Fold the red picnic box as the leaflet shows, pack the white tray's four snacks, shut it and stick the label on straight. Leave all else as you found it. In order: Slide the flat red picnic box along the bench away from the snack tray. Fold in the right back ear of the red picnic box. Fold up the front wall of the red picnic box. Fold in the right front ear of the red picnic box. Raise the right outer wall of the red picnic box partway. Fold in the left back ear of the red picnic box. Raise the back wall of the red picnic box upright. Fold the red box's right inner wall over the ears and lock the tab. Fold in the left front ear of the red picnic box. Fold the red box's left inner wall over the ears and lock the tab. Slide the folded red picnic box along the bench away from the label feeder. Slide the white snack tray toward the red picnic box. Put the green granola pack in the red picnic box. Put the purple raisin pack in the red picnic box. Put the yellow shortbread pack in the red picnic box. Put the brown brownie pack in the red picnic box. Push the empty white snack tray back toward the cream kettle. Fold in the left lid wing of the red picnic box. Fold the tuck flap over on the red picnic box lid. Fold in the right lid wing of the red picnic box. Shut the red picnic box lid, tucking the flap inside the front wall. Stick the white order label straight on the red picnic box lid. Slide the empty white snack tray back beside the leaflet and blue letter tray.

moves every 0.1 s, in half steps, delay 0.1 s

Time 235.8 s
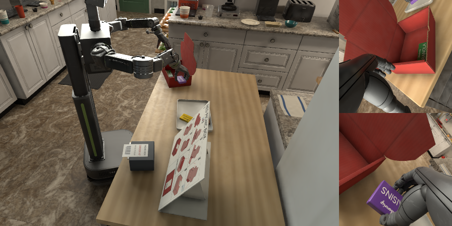C540 R524696576496600499592504539045t513507604i518564606m503565605r490565602l477560592e477636498 L493691667500600500419500558081t512511603i518411604m504411605r489410602l477412586e409662714

R471484635498520506500
R471508635498520506500
R468530625499518504500
R466564594500514503500e533526608
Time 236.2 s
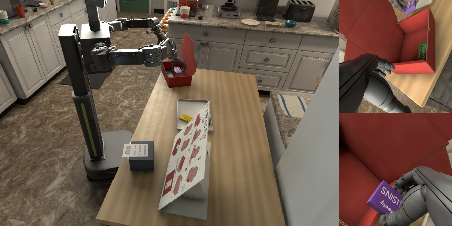C540 R520695596493600498595508529045t513507604i518564606m503565605r490565602l477560592e484633514 L493691667500600500419500558081t512511603i518411604m504411605r489410602l477412586e409662714

R465594559
R468616524500504500500
R470620503
R479600495e507556515
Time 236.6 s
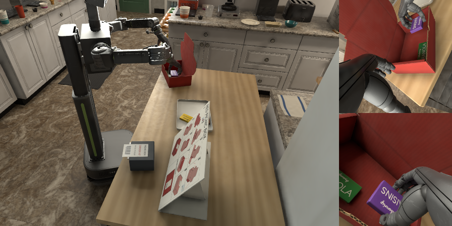C540 R515710606492600498597508524045t513507604i518564606m503565605r490565602l477560592e489639528 L493691667500600500419500558081t512511603i518411604m504411605r489410602l477412586e409662714

R486574495e504540515
R494542498
hold
hold
